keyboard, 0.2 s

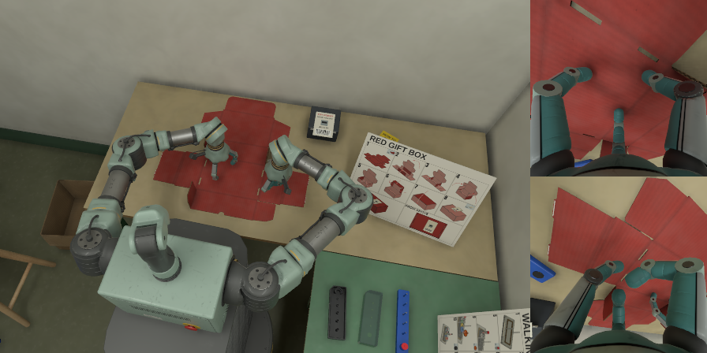R 43 1331 699, -8 100 3, -98 -8 20, 10, tips 0 0 147, 16 9 108, -17 10 109. L -168 1386 803, 1 100 0, -75 0 66, 81, tips 0 45 146, 45 -24 146, -43 -24 146. Base. Camera 2163, 0 88 48, 100 0 0

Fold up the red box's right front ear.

R> d8 f11 s38 L> z2
